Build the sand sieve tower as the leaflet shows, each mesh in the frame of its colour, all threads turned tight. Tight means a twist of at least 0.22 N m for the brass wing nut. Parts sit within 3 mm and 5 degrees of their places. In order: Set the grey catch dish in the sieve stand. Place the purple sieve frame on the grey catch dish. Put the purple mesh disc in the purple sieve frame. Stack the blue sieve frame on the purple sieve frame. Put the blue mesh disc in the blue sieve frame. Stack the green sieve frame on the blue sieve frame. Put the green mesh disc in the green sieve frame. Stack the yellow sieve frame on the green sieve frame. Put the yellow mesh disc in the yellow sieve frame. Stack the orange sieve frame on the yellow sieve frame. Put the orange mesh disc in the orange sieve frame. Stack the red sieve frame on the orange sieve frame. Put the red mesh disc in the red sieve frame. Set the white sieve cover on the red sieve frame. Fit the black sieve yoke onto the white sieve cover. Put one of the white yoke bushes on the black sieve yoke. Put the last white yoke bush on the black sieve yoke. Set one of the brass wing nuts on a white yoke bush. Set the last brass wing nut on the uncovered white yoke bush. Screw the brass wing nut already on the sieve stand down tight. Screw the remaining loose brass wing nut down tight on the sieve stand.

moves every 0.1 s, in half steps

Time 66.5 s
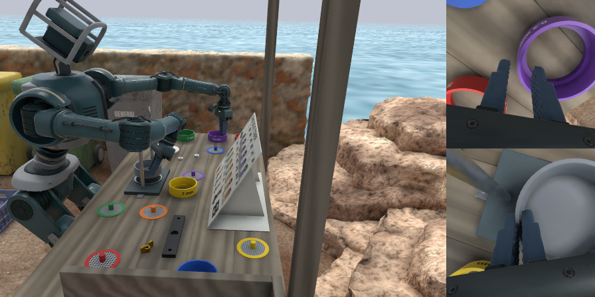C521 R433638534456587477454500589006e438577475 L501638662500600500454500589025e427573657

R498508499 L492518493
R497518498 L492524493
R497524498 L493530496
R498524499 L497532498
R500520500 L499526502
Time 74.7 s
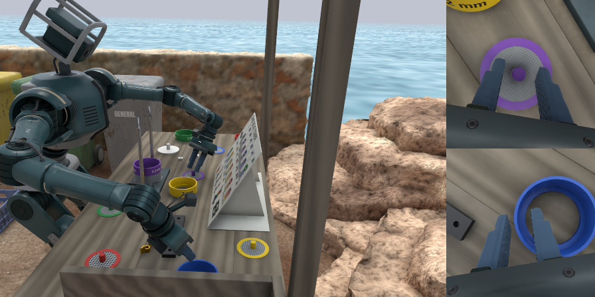C521 R480636417537586534567500426024e388576419 L471645561463587467432499574035e440584633

L500522500
L500510500
hold
L500500500
L500500500500502500465
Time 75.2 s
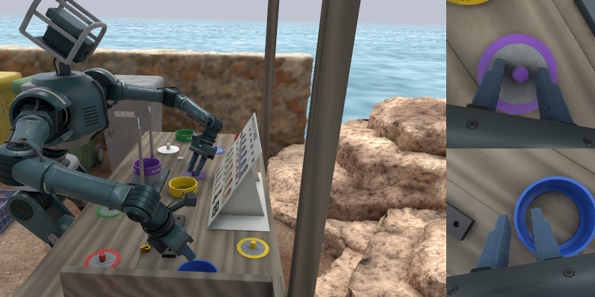C521 R480636417538586534567500426024e388576419 L471648561463587467432500574035e440586632

L500500500
L500500500500500500500
hold
hold
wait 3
L500486500
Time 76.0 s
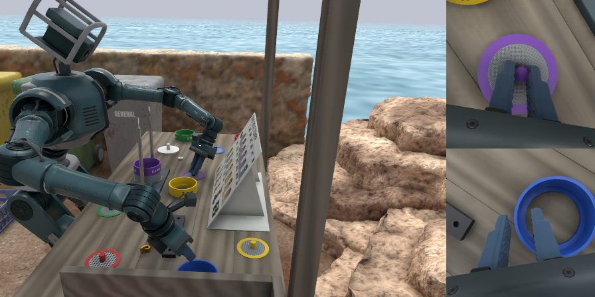C521 R479636417538586534567500426024e388576419 L471648561463587467433500574015e440586632

L500470500500502500500
L497444498500510500500
L491426492500522500500
L471422478500540500500
L449428465500558500500
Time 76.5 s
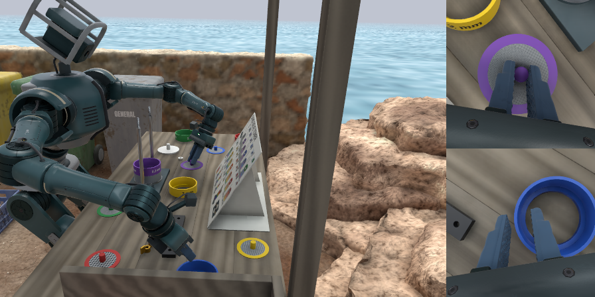C521 R480636417537586534567500426024e388576419 L468633559459587473445500584015e442579630

L425442457499564502500
L408454454499560502500
L394468459499550502500e508482467
L388478465500542500500e505482475
L392488475500532500500
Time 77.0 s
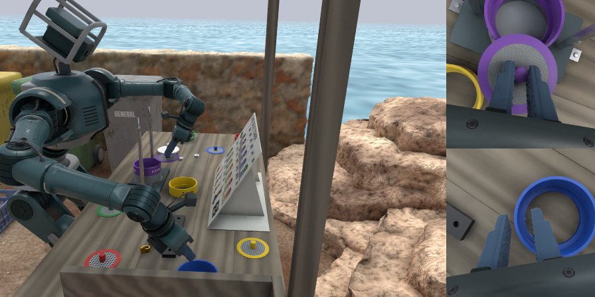C521 R479636417538586534567500426024e388576419 L444622548451587496492500600015e445573620

L404494482499524502500
L430496488499514502500
L456500495499508502500
L480500498
hold
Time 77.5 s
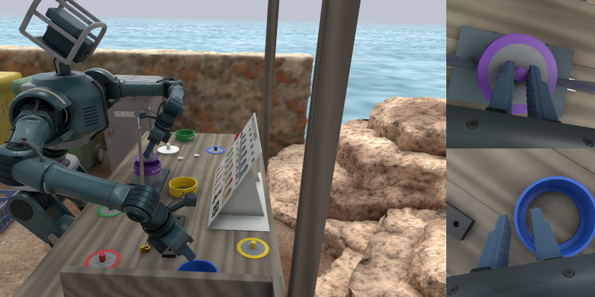C521 R480636417537586534567500426024e388576419 L427622545450587503505500600015e445574618

hold
hold
R498506503 L502512501
R496512507 L503522502
R494522510499500502500 L503528502
R494532510 L502530501
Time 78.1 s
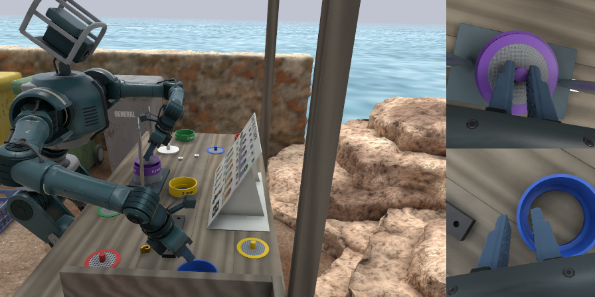C521 R479638418537587534567500426024e387577419 L428625546450587502505500600015e445576618

R496540507 L500536500
R499544502e510504503 L498540499
R500536500e510504503 L498534499
R501524498 L500522500
R498512499
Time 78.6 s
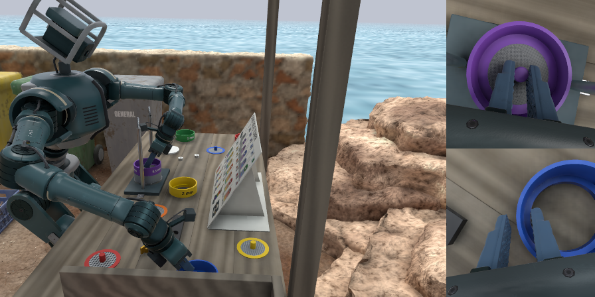C521 R478647419537587533567500426024e388578420 L428634546450587503505500600015e445580618

hold
hold
R500500500500500500476 L500500500500500500514
hold
hold
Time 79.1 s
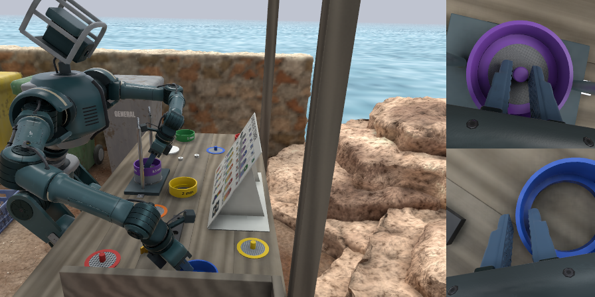C521 R478648419537587533567500426014e388578420 L428634545450587502505500600024e445580618

hold
hold
hold
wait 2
R500484500 L500486500
R499464502500496500500 L503468502500498500500
